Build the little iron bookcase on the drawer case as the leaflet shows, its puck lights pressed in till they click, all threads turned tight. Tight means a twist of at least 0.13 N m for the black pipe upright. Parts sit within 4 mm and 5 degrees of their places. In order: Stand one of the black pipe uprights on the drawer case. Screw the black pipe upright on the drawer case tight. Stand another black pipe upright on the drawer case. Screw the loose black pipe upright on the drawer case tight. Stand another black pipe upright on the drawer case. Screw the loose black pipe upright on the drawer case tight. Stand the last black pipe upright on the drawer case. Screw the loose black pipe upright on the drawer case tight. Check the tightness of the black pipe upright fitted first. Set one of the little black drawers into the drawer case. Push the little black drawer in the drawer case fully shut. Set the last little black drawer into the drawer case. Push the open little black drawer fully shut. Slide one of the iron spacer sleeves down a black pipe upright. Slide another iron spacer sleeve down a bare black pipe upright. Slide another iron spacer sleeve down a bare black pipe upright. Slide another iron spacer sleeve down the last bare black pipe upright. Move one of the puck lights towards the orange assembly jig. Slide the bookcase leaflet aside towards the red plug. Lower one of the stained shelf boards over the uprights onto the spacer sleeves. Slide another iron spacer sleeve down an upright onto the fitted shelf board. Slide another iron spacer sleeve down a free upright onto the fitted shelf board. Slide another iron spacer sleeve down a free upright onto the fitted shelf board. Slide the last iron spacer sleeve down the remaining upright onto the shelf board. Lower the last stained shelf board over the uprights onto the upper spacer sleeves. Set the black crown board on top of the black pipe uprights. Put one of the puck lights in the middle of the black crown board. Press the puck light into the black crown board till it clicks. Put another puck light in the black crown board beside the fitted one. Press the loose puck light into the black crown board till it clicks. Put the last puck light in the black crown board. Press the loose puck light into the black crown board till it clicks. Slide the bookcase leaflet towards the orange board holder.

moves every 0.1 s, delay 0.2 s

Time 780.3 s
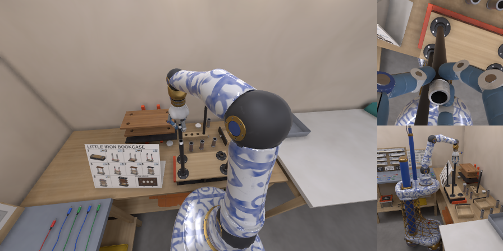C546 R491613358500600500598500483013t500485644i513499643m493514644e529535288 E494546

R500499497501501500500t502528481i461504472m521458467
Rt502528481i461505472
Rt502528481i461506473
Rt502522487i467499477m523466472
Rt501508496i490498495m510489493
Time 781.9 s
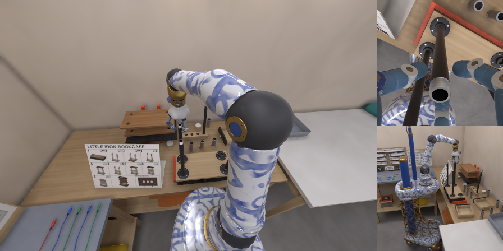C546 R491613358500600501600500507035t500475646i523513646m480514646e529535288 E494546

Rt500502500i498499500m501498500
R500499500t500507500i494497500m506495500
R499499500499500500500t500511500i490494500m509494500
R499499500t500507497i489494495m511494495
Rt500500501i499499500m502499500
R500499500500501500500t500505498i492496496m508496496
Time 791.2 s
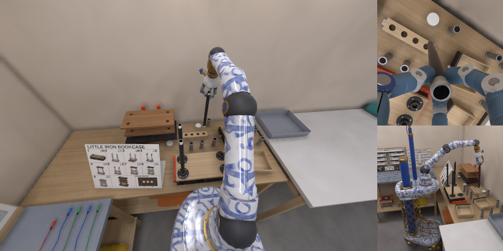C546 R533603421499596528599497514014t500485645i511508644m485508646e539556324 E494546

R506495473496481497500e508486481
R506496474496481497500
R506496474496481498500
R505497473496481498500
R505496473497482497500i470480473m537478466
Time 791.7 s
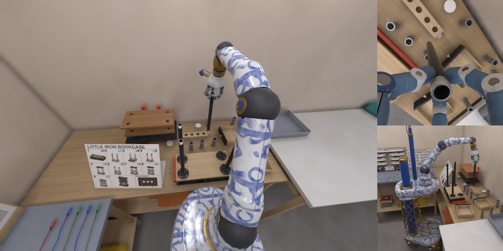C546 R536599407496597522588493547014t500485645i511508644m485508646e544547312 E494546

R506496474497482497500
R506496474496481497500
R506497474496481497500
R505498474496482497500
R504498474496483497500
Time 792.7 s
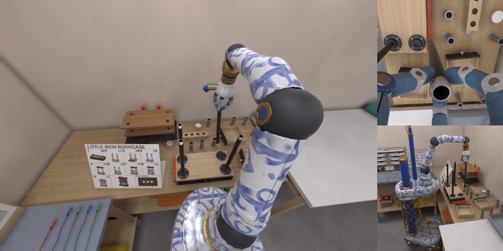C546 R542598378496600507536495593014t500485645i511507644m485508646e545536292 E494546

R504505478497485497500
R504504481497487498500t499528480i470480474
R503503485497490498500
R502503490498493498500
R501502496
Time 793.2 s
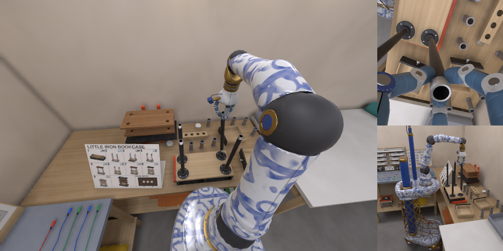C546 R544601367499600502509498600014t500485645i511507644m485508646e543534285 E494546

R500502499
R500503500
R500503500t499528480i471480475m537478465
R500502500
R500501500
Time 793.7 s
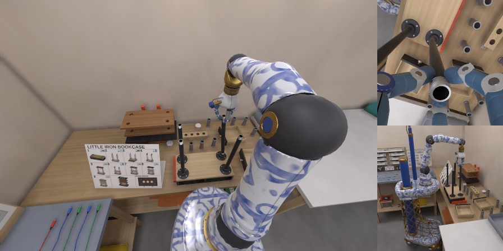C546 R544603364500600500502500600014t500485645i511507644m485508646e542533283 E494546

R500501500
R500501499
hold
Rt499529481
R500499500t499529481
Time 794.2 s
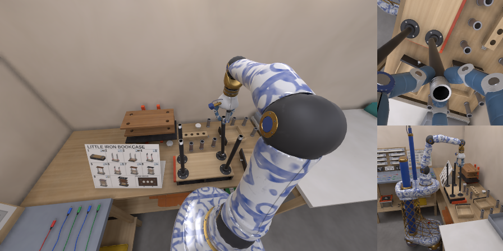C546 R544605364500600500502500600014t500485645i511507644m485508645e542533283 E494546

Rt499529480
Rt499529480i472480476m537478464
Rt499529480
R500499500t499529480
R500501500t499529480
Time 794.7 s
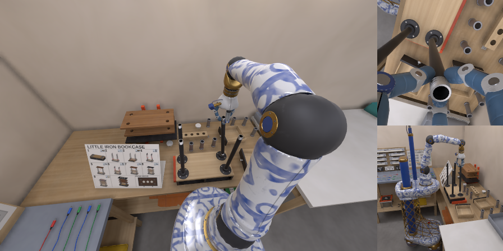C546 R544605364500600500503500600014t500485645i511507644m485508645e542533283 E494546

R500502501t499529480
R500502502t499529480m537477464
R500502503t499529480
R500502503t499529480i472480477
R501502502t499529480
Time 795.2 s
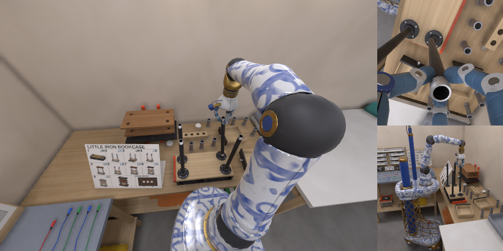C546 R544606365500600500502500600014t500485645i511507644m485508645e543534284 E494546

R501502502t499529480
R500503502t499529480m537477463
R500503501t499529480
R500502500t499529480
R500501500t499529480i473480477
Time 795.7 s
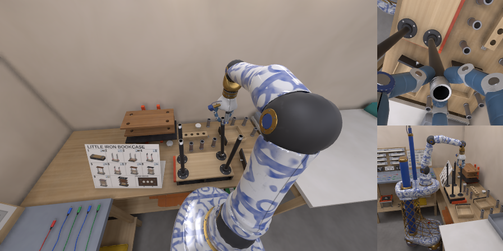C546 R544609366500600500502500600014t500485645i511507644m485508645e544534286 E494546

R500501500t498529480
R500502500t498529480i473480478
R499503500t498529480
R499504499t498529480
R500503499t498529480
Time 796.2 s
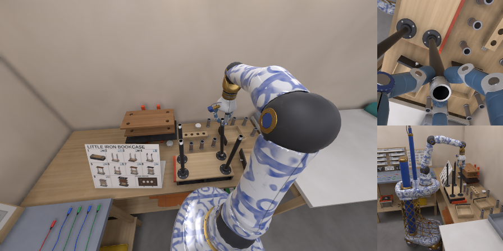C546 R545610366500600500503500600014t500485645i512507644m485508645e544534286 E494546

R500501500t498529479
R500501500t498529479m538477462
Rt498529480
Rt498529480
Rt498529480i473481479
Rt498529480
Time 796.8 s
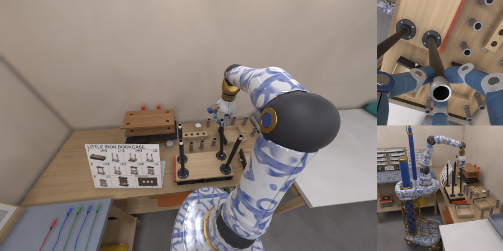C546 R544612366500600500503500600014t500485644i512507644m486508645e544534287 E494546

R502499500t498529480
R504496500t498529480i474481479
R509494499t498529480
R515494498t498529479
R518494497t498529479
R520495497t498529480
R520497498t498529480i474481480
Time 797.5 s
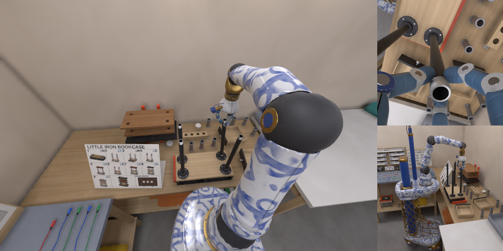C546 R548611366500600500503500600014t500485644i512507644m486508645e544534286 E494546

R517498498t498530479m537476461
R512499499t498530479
R507499499t498529480i474482481
R504499499500500498500t498529480
R501500500t498529480
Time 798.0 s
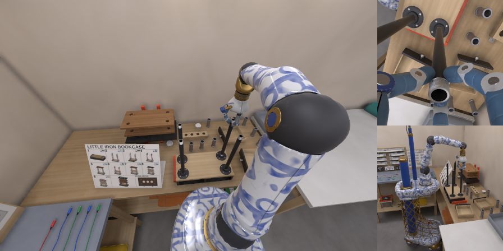C546 R557610365499600500502500600014t500485644i512506644m487509645e546534286 E494546

R500501500t498530479i474483481
R500502500t498530479
R500503499t498529479m536475460
R502503499t498529480m535475461
R502503500500511499500t498529480
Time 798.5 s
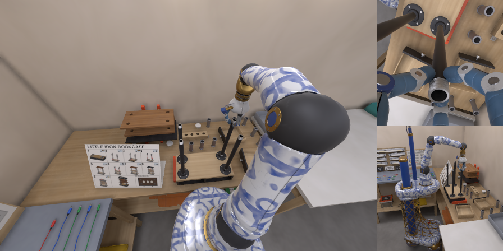C546 R558611365500600500502500600014t500485645i513506644m487509645e546534286 E494546

R502503500500532499500t498529480
R502503499500547500500t498529480i473485481m535474461
R501503499500551500500t498529480
R501503499500552499500t499529480
R501503499500552499500t499529480i473485482
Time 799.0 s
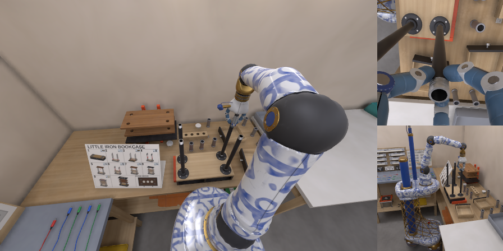C546 R558611365500600501542499591014t500485644i513505644m488509645e546534286 E494546

R501503499500552500500t499529480
R501503499499551500500t499529480i473486482m534473461
R501503499499551499500t499529480
R501503499499552499500t499529480
R500503499500552500500t499529480e502501501
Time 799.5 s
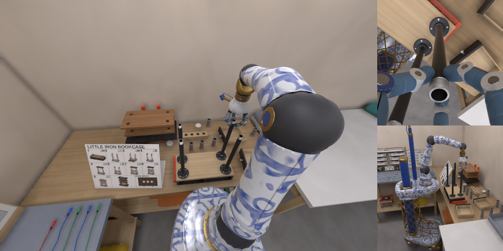C546 R558611365500600501598499518014t500484645i513505644m488509645e544534286 E494546

R500503499500552500500t499530480
R500503499500553500500t499529480i474487483
R500503500499552500500t499530480m534473461
R500503500499551500500
R500503500500551500500
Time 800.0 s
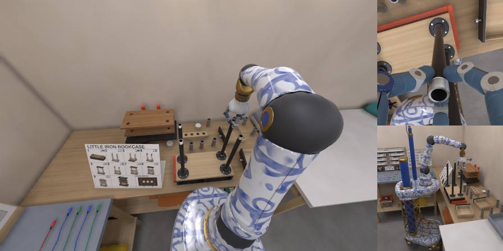C546 R558611365501600501570500429014t500484645i513505644m487508645e544534286 E494546

R500503500500540500500t499530480m533473463
R500503500500520501500
hold
Rt499530479m533473462
R500503501499500500500t499530480i474487484
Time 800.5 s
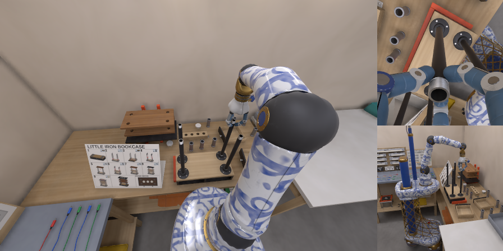C546 R558611365501600501504501400014t500484645i512506644m487508645e543534286 E494546

hold
Rt499530479
R500503500500500502500t499516491i486493493m520485485
R500501500t500499500i499500500m501500500
R500500500i501500500m499500500
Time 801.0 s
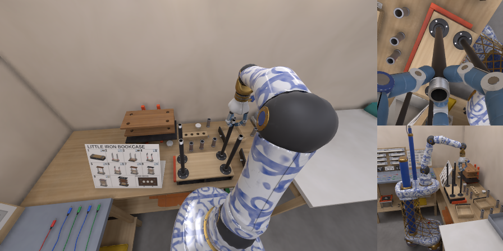C546 R558611365502600500503500400014t500484645i512506644m487508645e543534286 E494546

Rt500499500i501501500m499500500
Rt500499499i501501499m499500499
Rt500498500i502501500m499500500
R500500501500488500500t500494501i506504501m495502500
R500500501500467500500t500493502i507505502m493503501
R500500500500453500500t500495501
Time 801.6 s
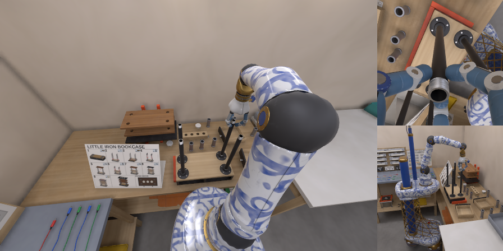C546 R558611365500600500503500400020t500481645i515507644m484510645e543534286 E494546

R500500499500448500500m497501501
R500500500500448500500
R500500500500449500500
R500500500500447500500i501501500
R500499500500448500500
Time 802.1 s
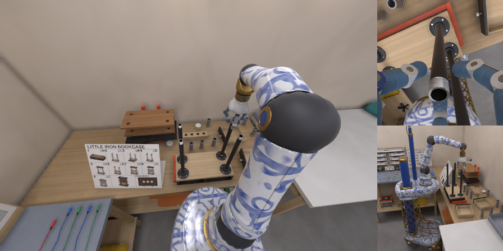C546 R558611365500600500574500433034t500475646i522512646m478513646e543534286 E494546

R500499500500448500500
R501500500500448500500
R500500500500448500500
R500500500499448500500e506500500
R500500500499449500500
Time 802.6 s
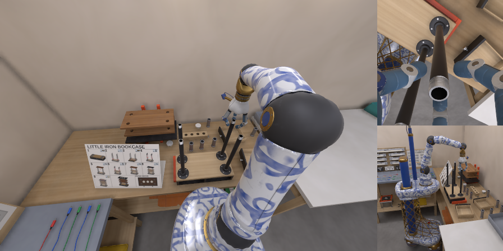C546 R558611365501600501597499526035t500475646i522513646m478513647e544534286 E494546

R500500500500449501500
R500500500500448501500
R500500500500448500500
R500500500500448500500
R500499500500448500500
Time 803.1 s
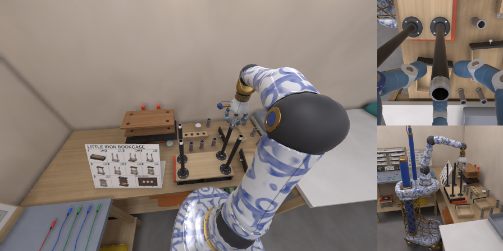C546 R558611365500600500532500595035t500475646i523513646m478513647e546534286 E494546

R500499500500448500500
R500500500500448500500
R500500500500448500500
R500500500500448500500
R500500500500448500500
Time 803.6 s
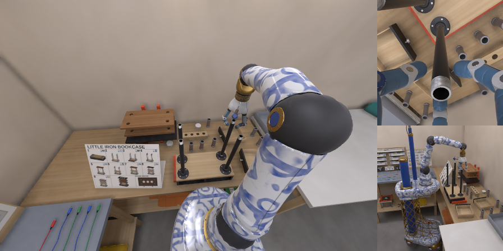C546 R558611365500600500439500579035t500475646i523513646m478513647e547534286 E494546

R500500500500448500500
R500500500500448500500e506501499
R500500500500448500500
R500500499500448500500
R500499500500448500500
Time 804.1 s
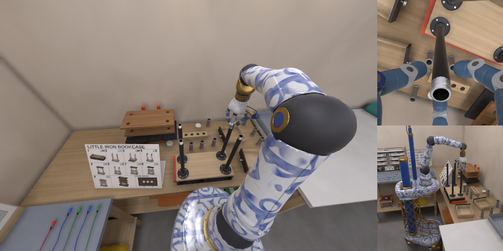C546 R558611365500600500400500493035t500475646i523513646m478513647e549535285 E494546

R500499500500448500500
R500500500501449500500
R500500500501460500500
R500500499500480500500
R500500500
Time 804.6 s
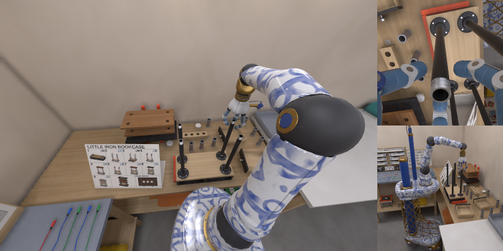C546 R558611365500600500451500413035t500475646i523513646m478513647e551535285 E494546

hold
hold
Rt500504500i496498500m505497500
Rt500510500i491495500m510495500
Rt500511501i490495501m509495500
R500499500500500501500t500507497i490494496m510494495
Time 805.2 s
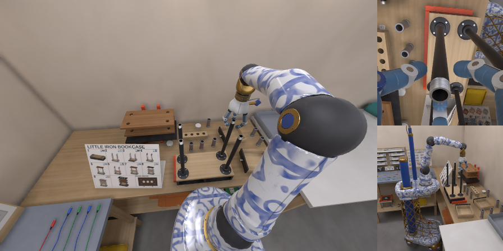C546 R558611365500600500467500406034t500475646i522513646m479512647e551535285 E494546

Rt500516490i478487485m523486484
Rt500515491i481489486m521487485
R500499500500501500500t500516492i481489487m522487485
Rt500519489i477487483m526485481
Ri476487482m527485480
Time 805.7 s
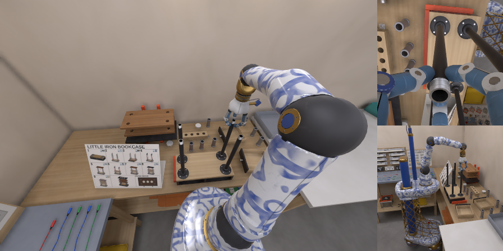C546 R558612365499600500467500406015t500484645i513507645m486508646e552535285 E494546

hold
Rt500519489
R500498500500503500500
R500498500500521500500
R500498500500541500500
R500498500500549499500t500521488i474486480m528483478
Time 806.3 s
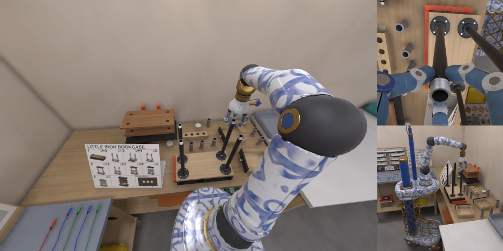C546 R558612365499600500460500408015t500485645i513507645m486508645e552535285 E494546

R500498500499550499500t500523485i470484476m531481474
R500498500499552500500t500526483i467483472m534480470
R501498500500552500500t500527481i466482470m536479467
R500498500500551500500
R500498500500552500500t500527482
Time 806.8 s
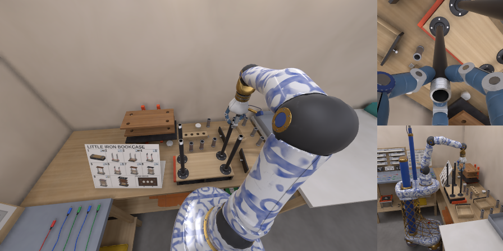C546 R558612365500600500403500477014t500485644i513507645m487508645e549535285 E494546

R500498500499552500500
R500498500499551500500e501500501
R501498500500552500500
R501498500500552500500
R500498500499552500500
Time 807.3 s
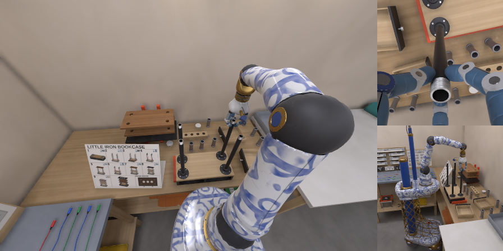C546 R558612365499600500426500568014t500486644i514507645m487508645e548535286 E494546

R500498500499552500500
R500498500500551500500i465483470m534478468
R501498500500551499500
R501498500499551500500
R501498500500552500500
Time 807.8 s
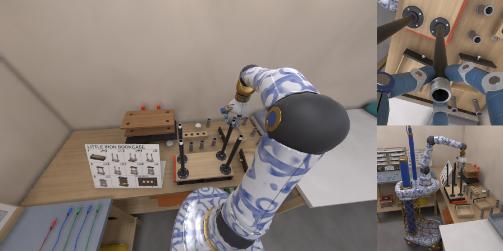C546 R558612365500600500515500599014t500485644i514507645m487508645e546534286 E494546

R501498500500551500500
R500498500500552500500
R501499500500551500500
R501498500500552500500
R501498500499552500500
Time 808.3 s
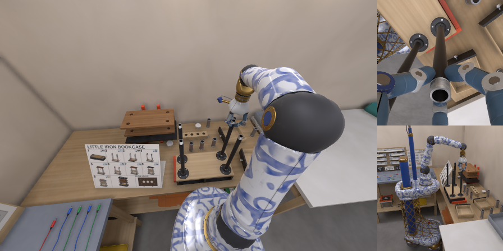C546 R558612365500600500590500543014t500485644i513507645m487508645e545534286 E494546

R501499500499552500500
R501499500500551500500
R501498500500551500500
R501498500500551500500e501500499
R501499500500552499500
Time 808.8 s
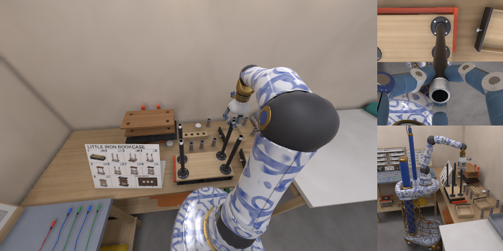C546 R558612365499600500586501449014t500485644i513507645m487507645e544534287 E494546

R501499500500552499500
R500498500500548500500
R501498500500529500500
R501498500500510500500
Ri465484470m535478467
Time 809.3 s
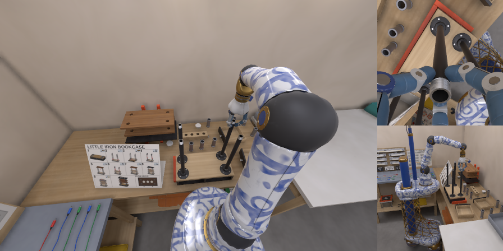C546 R558612365500600500513500401014t500485644i513507645m487508645e543534286 E494546

hold
Rt500521487i472487479m528482477
Rt500507496i489495494m511493494
Rt500499500i501500500m500500501
R500499500500500500500t500499500m499500500
Rt500499500i501501500m499501500
Rt500498500i501501500m499501499
